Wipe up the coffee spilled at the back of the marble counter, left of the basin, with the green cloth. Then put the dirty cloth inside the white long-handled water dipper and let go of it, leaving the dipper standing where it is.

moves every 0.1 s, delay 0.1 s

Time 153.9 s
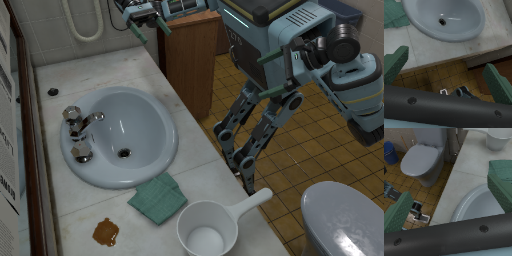C544 R472620486563551441438487423110e458637577 L548616420427563526508470595110e632645403

hold
R500504500 L500503500e497504499
R499511500500500499500e498512499 L499510500500500499500e493513498
R499519499e496521499 L499518499e489522497
R499524499e495526499 L499523499e489529497
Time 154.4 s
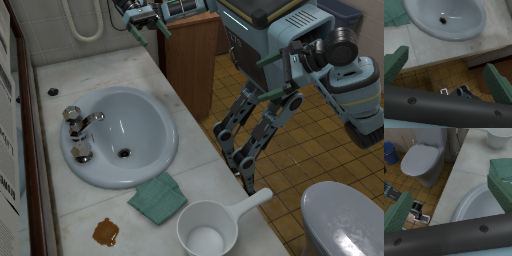C544 R472624486563550441438488423110e458640577 L548620420428564526507470595110e630648403

R500527500e496529499 L500526500501500500500e490533499
R500523500500500500500e496526499 L500524501e491529499
R501521500e496523499 L500522501e493526498
R501520500e496523499 L500521500e493525498
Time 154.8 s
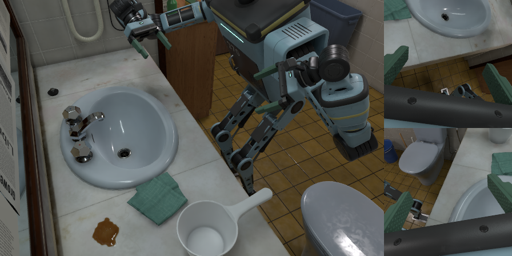C544 R472635485564550441438488423110e456652577 L548631420428564527507469595110e626661402

R500519501e497522499 L501519500e494524498
R500517501e497520499 L501517500e494522498
R500517500500500501500e497519499 L500517500e494522498
R500515500e497518498 L500517500500500501500e494521498
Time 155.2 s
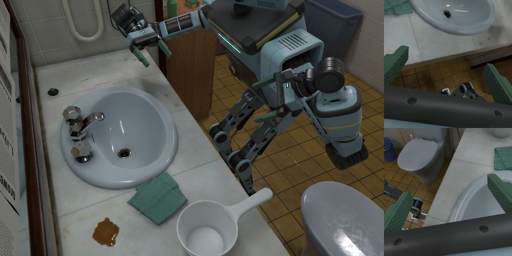C544 R472644486563550441438488423110e455661577 L548639420428564526507469595110e623672401

R501510500e496516497 L501512501e494516495
Re498508498 Le494507495
L500500500499500500500
hold
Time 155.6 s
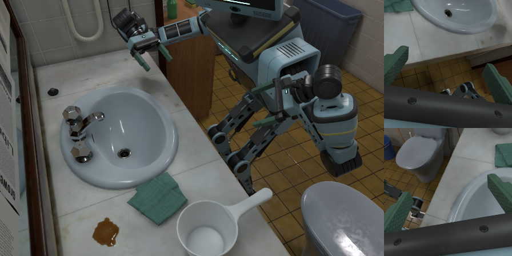C544 R472647486563551441438488423110e453668576 L548643420427563526507469595110e620678399

R500502500500500500500
hold
R500501500
hold
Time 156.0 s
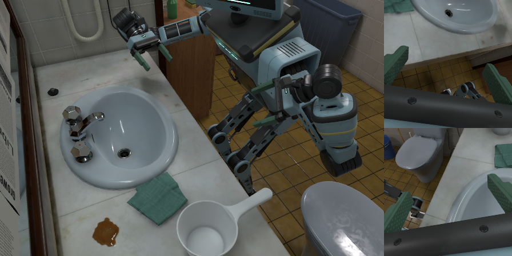C544 R472647486563551441438487423110e453667576 L548643420427564526508470595110e620678400

L498500499501500500500
L496501498
L494501498501499499500e494500497
L493502498501498499500e493501497
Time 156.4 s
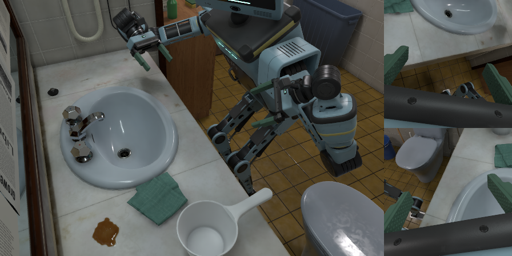C544 R472647486563551441438487423110e453667576 L547643420427563526507469595110e620678400

L491502497502498499500e494501497
L489502496e493500497
L487502496502498499500e491500496
L485503496502497499500e491500496
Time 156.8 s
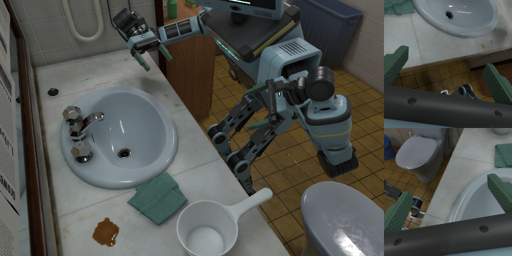C544 R472647486563551441438487423110e454667576 L543644418428564526505467594110e617678398

L484504496502497499500e489500495
L483504495502497498500e488499494
L481504495503497498500e488498494
L479505495502496498500e488497495
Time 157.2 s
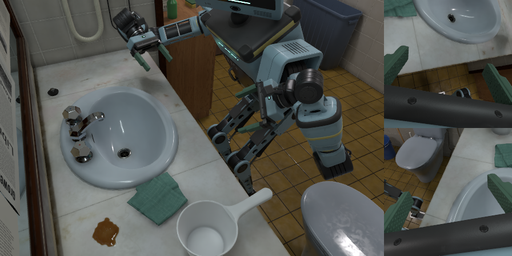C544 R472647486563551441438487423110e454667576 L535645416428565525499463593110e612678396

L478506495502496497500e487497494
L478506496501496497500e486497493
L477507496501495497500e485497494
L476508496501495497500e485496494
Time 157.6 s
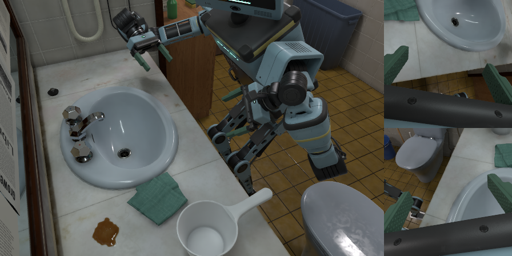C544 R472647486563551441438488423110e454667576 L526648415430568523492461592110e607676393

L476509496500495497500e486495494
L476509495499494497500e487495494
L476509495499494497500e486494495
L477510496499494497500e487493495
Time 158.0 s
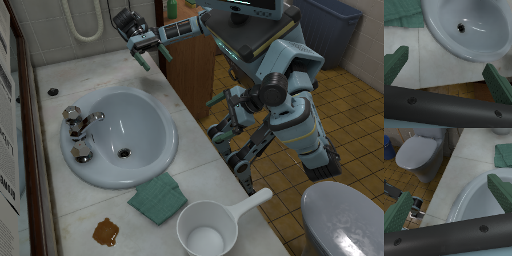C544 R472647486563551441438487423110e453667576 L515652413432571517482462591110e600673390

L477511495498493497500e487493495
L478511495497493497500
L479511495496494497500
L480512494496493497500e489491496
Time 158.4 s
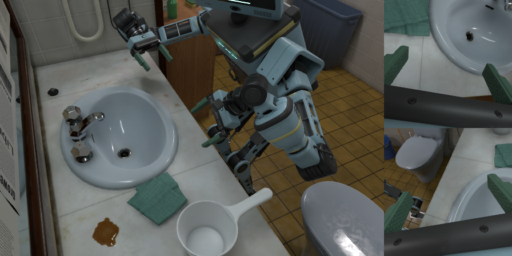C544 R472647486563551441438487423110e454667576 L505657411434575507471466590110e594670388

L481512493496493497500e491490496
L483512492495493498500e490489497
L484512492495493498500e492490496
L486511491494494498500e494489496
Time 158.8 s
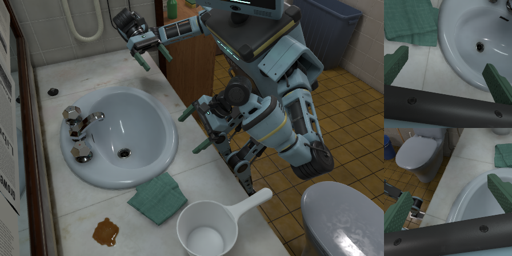C544 R472647486563551441438488423110e454667576 L497662408438578495460474588110e589666387

L487510490494494498500e493490497
L488510490494494499500e494490498
L490510490494494499500e495490498
L492509490494494499500e495491498
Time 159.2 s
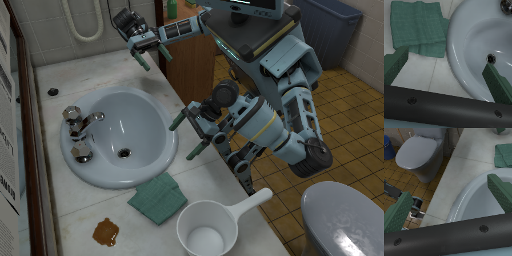C544 R472647486563551441438487423110e454667576 L491667403441578482452483586110e586661385

L492509490494495500500e497491498
L493508489495495500500e498491498
L495507489495495499500e498492498
L496506490495496499500e497493499
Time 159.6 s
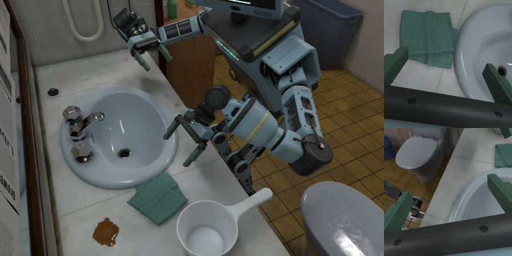C544 R472647486563551441438488423110e454667576 L488670398443577471444491583110e584657384

L497505491495496500500e498494499
L497505492495497500500e499494499
L498504493496498500500e500494499
L498503494497498500500e500496499
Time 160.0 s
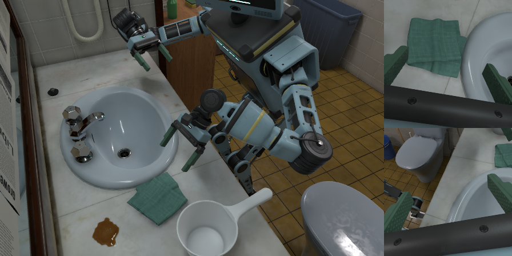C544 R472647486563551441438487423110e454667576 L486673395446575462440497580110e583654384

L499503495498498500500e498497500
L499501496498498500500e498498500
L500501497e500499500
L500501499499500500500e500499500
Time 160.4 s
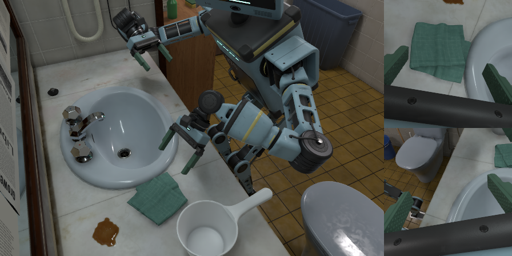C544 R472647486563551441438487423110e454667576 L486674393447573458438500578110e583653384

L500501499
hold
hold
hold
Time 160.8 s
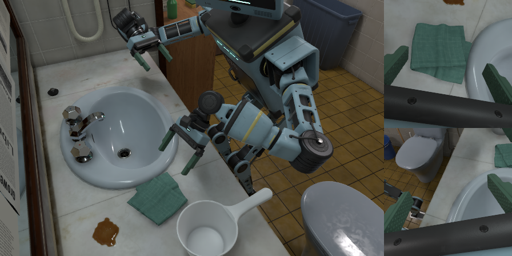C544 R472647486563551441438488423110e454667576 L486674392447573457438500578110e583652384

L494511494501500499466
L489523488503500497500
L484533483504501495500
L483537480504501495500
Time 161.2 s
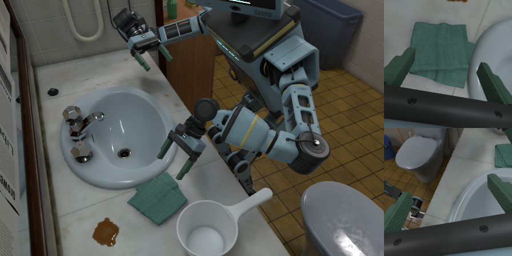C544 R472647486563551441438487423110e454667576 L482680389449576460438500578084e582654384

L484536482504501495500
L486533484503501496500
L489529489
L493526493500500499500
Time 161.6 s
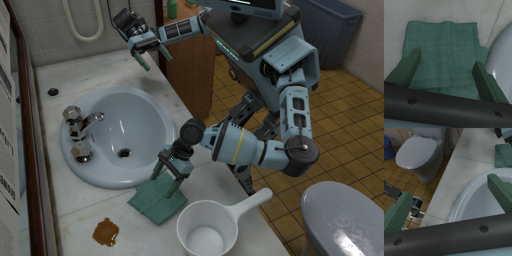C544 R472647486563551441438487423110e454667576 L475696381454581465439500579076e577659385

L496520496
L498515498
L499512500e501501500
L500511501
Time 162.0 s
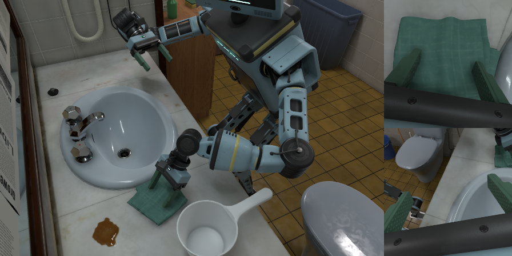C544 R472647486563551441438487423110e454667576 L474704380454582464439500579076e575663386

hold
hold
L500507500
hold
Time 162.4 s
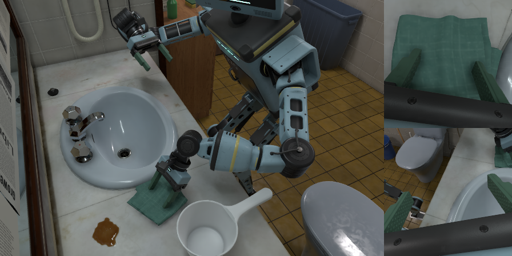C544 R472647486563551441438487423110e454667576 L473704380453581464439500579076e575663386

L500506500501500499490
L500505500501500499490
L501504500500500499490
L501503500500500499490
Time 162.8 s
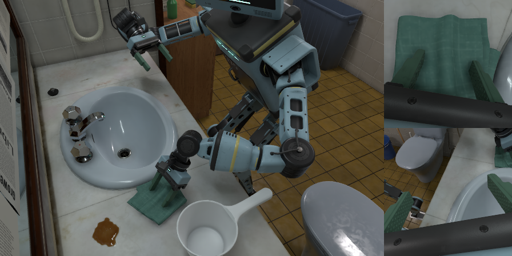C544 R472647486563551441438487423110e454667576 L473704380453581464439500579060e575663386

L500504500500500499490
L500504500501500499490
L501504500501500499490
L501504500500500499490
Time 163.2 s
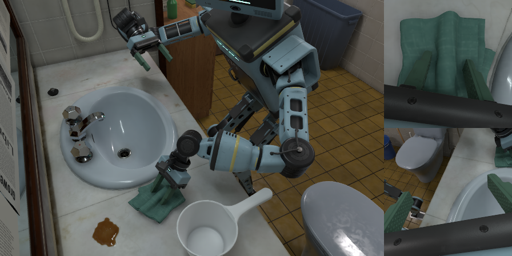C544 R472647486563551441438487423110e454667576 L473704380453581465439500579040e575663386

L500504500500500499490
L500504500500500499490
L500501500500500499490
L498490498501500499490
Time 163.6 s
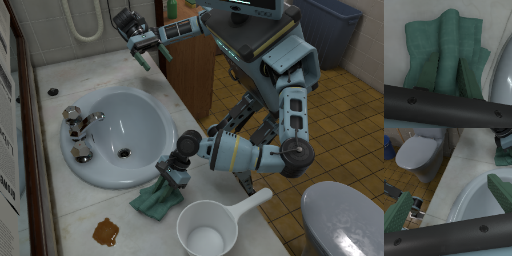C544 R472647486563551441438487423110e454667576 L473704380454581464439500579021e575663386

L494478496501500500490
L488469492500500501491
L482469487499500500493
L473478479498500501493
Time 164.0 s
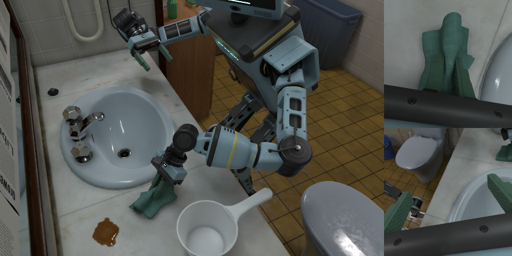C544 R472647486563551441438487423110e454667576 L470695377454581465439500579012e572660386

L464487474498500503494
L461492472497500503494
L463493473497500503494
L470495478498501503500
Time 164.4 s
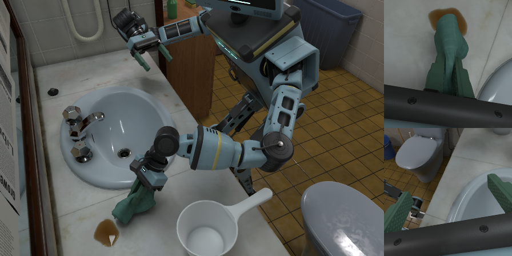C544 R472647485563551441438488423110e454667576 L454689366451579463439500580012e559659389

L479497484498500502500
L490498492
L497499498499500501500
hold
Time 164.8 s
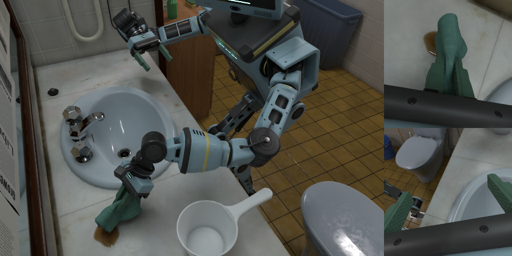C544 R472647486563551441438487423110e454667576 L447687361449577461440500580012e550658393

hold
hold
hold
hold
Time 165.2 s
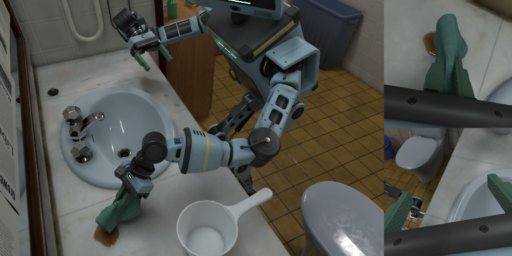C544 R472647486563551441438488423110e454667576 L447688361449577461440500580012e551658393

hold
hold
hold
hold
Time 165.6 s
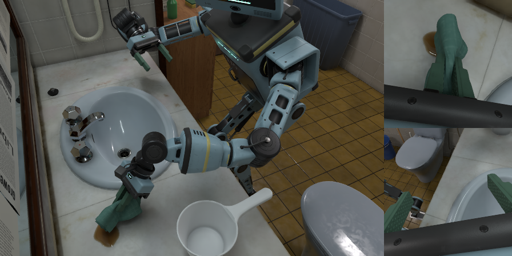C544 R472647486563551441438488423110e454667576 L447688361449577461440500580012e551658393

hold
hold
hold
hold
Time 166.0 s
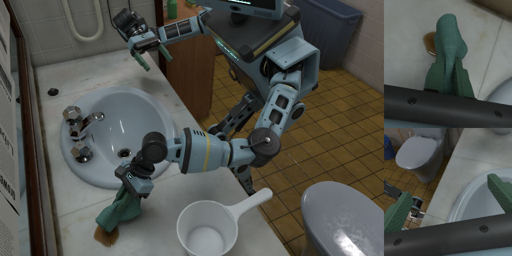C544 R472647486563551441438488423110e454667576 L447688361449577461440500580012e551658393

hold
hold
hold
hold
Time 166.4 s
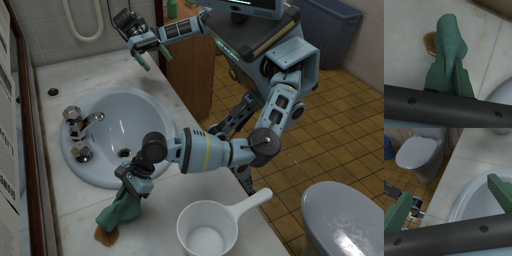C544 R472647486563551441438487423110e454667576 L447688361449577461440500580012e551658393

hold
hold
hold
hold
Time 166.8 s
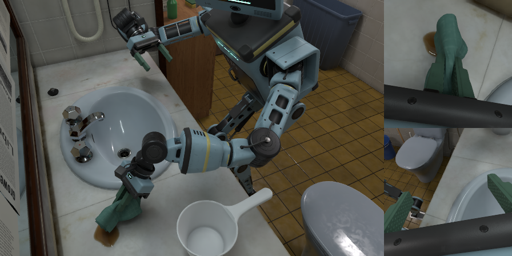C544 R472647486563551441438487423110e454667576 L447688361449577461440500580012e551658393

hold
hold
hold
hold
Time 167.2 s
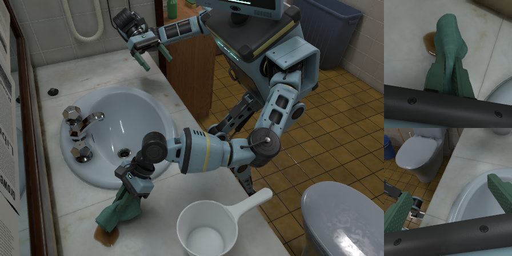C544 R472647486563551441438487423110e454667576 L447688361449577461440500580012e551658393

hold
hold
hold
hold
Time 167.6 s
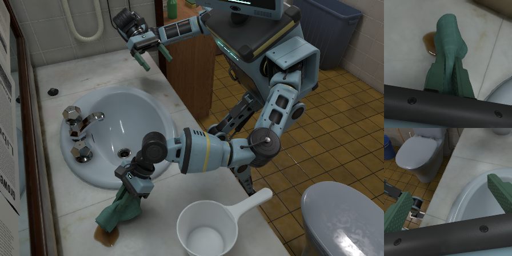C544 R472647486563551441438488423110e454667576 L447688361449577461440500580012e551658393

hold
L499501498500500500507
L492507491499500501500
L485514484498499502507
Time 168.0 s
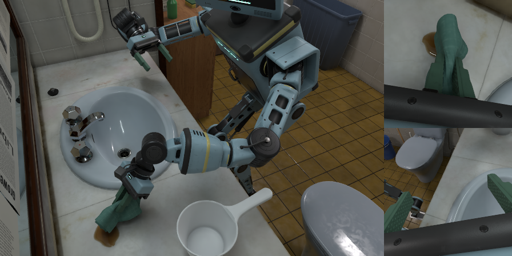C544 R472647486563551441438487423110e454667576 L446688360448576461440500580013e550658393

L482519481498499503500
L483520482498499503500
L489519487
L494519494
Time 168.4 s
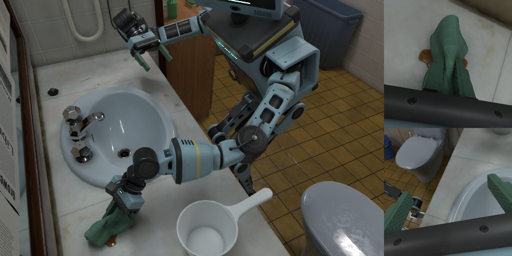C544 R472647485563551441438488423110e454667576 L439696353446574459439499579013e543660397

L494517500499500500500
L493513503
L495510500
L498508494
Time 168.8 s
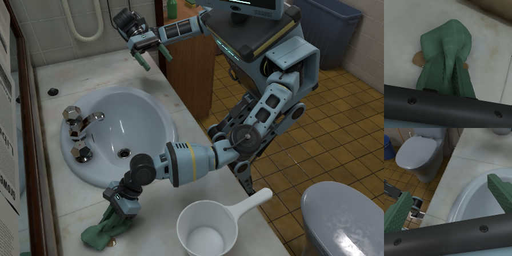C544 R472647486563551441438487423110e454667576 L436701353446573458439500579014e539662401

L503506488
L508506483
L513506482
L515506486
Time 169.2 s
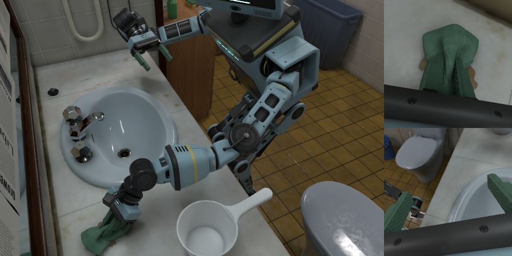C544 R472647486563551441438487423110e454667576 L437702348445573458439500579014e538662401

L512506499
L507507511
L501507518
L496506521
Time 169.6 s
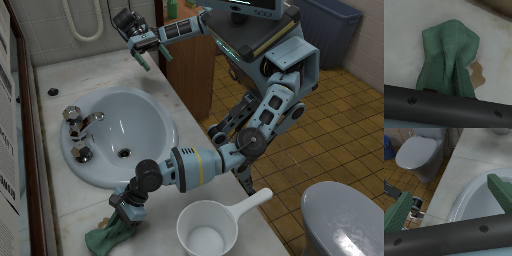C544 R472647486563551441438487423110e454667576 L440702349445572458439500579014e543663398

L492505521
L489505521e493499504
L486505519
L484505514
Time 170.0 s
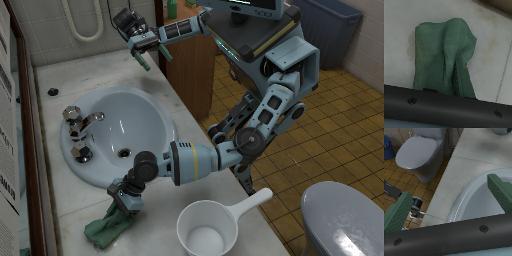C544 R472647486563551441438487423110e454667576 L437702357446573457439501579014e542663399

L488506501
L493506488
L499506480
L505505476
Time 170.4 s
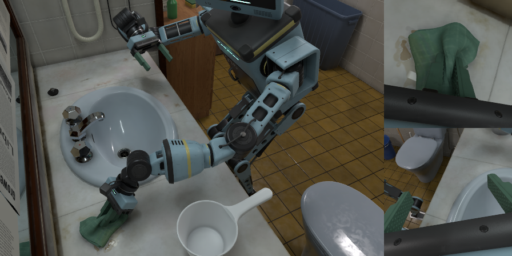C544 R472647486563551441438487423110e454667576 L433702356446573458439500579014e536662402

L509505476
L512505476
L514505477
L516505478
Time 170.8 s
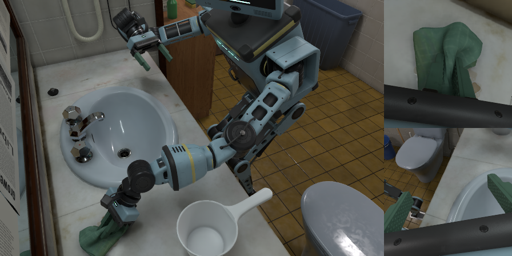C544 R472647486563551441438487423110e454667576 L436703347445573459439499579014e535661403

L518505484
L520505491
L514505504
L507505516
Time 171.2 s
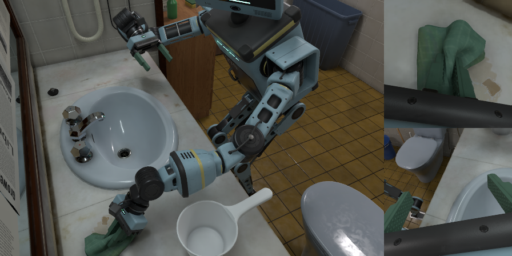C544 R472647486563551441438487423110e454667576 L442703342445572458439500579014e541661399

L499504524
L494504526
L491505525
L489505525
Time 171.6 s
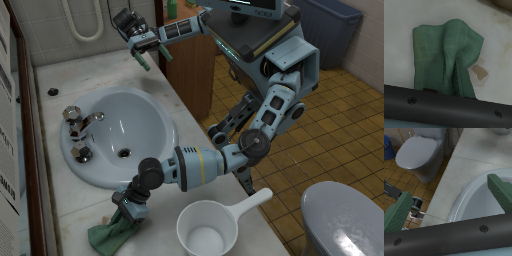C544 R472647486563551441438487423110e454667576 L441703351446573458439500579013e545663397

L487504524
L485505523
L482505517
L480505509
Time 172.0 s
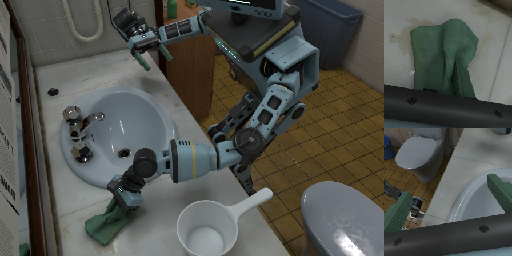C544 R472647486563551441438487423110e454667576 L436703360446573458439500579013e542664399

L487505495
L495504482
L503505474
L508505472
